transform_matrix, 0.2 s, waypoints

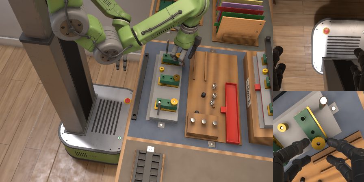R 415 -30 892, 0 0 -100, 51 86 -1, 31, tips 19 -23 147, 18 23 147, -18 23 147, -18 -23 146. L 127 180 602, 0 0 -100, 0 -100 0, 126, tips 18 74 147, 18 -74 147, -18 -74 147, -18 74 147. Base. Camera 357 -750 1692, -10 55 -83, 99 17 -1
right matrix: -0.861 0.508 -0.003 0.415 0.508 0.861 -0.004 -0.030 0.000 -0.005 -1.000 0.892; gripper: 0.031; thumb: 0.019 -0.023 0.147; index: 0.018 0.023 0.147; middle: -0.018 0.023 0.147; ring: -0.018 -0.023 0.146
left matrix: 1.000 0.000 -0.001 0.127 0.000 -1.000 0.000 0.180 -0.001 0.000 -1.000 0.602; gripper: 0.126; thumb: 0.018 0.074 0.147; index: 0.018 -0.074 0.147; middle: -0.018 -0.074 0.147; ring: -0.018 0.074 0.147
base: 0.000 0.000 0.000

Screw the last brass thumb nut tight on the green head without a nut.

right matrix: -1.000 0.000 -0.004 0.417 0.000 1.000 0.002 -0.020 0.004 0.002 -1.000 0.892; ring: -0.018 -0.024 0.146
left matrix: 1.000 0.000 -0.001 0.126 0.000 -1.000 0.000 0.180 -0.001 0.000 -1.000 0.602
